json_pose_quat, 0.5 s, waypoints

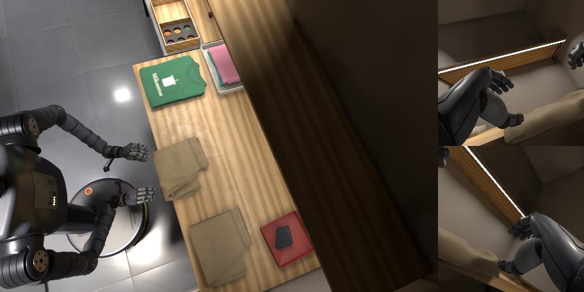R 424 -30 824, 96 -17 -23, 24 2 97, 56, tips 15 11 124, 21 82 125, 4 82 125, -12 83 121, -27 85 109. L 413 157 824, 86 -46 -21, -25 -2 -97, 56, tips 15 -11 125, 21 -82 125, 4 -82 125, -13 -83 121, -28 -84 109. Base. Camera 598 -270 2136, 15 29 -95, 96 -26 7
{"right": {"position": [0.424, -0.030, 0.824], "rotation": [0.486, 0.586, 0.523, 0.383], "gripper": 0.056, "thumb": [0.015, 0.011, 0.124], "index": [0.021, 0.082, 0.125], "middle": [0.004, 0.082, 0.125], "ring": [-0.012, 0.083, 0.121], "little": [-0.027, 0.085, 0.109]}, "left": {"position": [0.413, 0.157, 0.824], "rotation": [0.288, -0.445, 0.639, -0.557], "gripper": 0.056, "thumb": [0.015, -0.011, 0.125], "index": [0.021, -0.082, 0.125], "middle": [0.004, -0.082, 0.125], "ring": [-0.013, -0.083, 0.121], "little": [-0.028, -0.084, 0.109]}, "base": [0.000, 0.000, 0.000]}

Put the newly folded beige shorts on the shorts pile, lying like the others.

{"right": {"position": [0.428, -0.030, 0.772], "rotation": [0.488, 0.587, 0.520, 0.383], "index": [0.021, 0.083, 0.125], "middle": [0.004, 0.083, 0.125], "little": [-0.027, 0.086, 0.109]}, "left": {"position": [0.417, 0.156, 0.772], "rotation": [0.291, -0.443, 0.638, -0.559], "index": [0.021, -0.083, 0.125], "middle": [0.004, -0.083, 0.125], "little": [-0.027, -0.086, 0.109]}}
